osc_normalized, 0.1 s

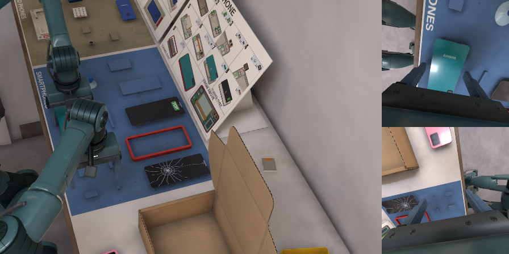R 330 -275 133, 0 -1 -100, -100 0 0, 92. L 332 23 27, -1 0 -100, 100 1 -1, 90. Base. Camera 210 -1015 1151, 28 60 -75, 94 -35 8

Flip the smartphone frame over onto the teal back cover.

[0.000, 0.000, 0.000, 0.000, 0.000, 0.000, -0.67, 0.000, 0.000, -0.021, 0.000, 0.000, 0.000, -0.64, 0.000, 0.000, 0.000]
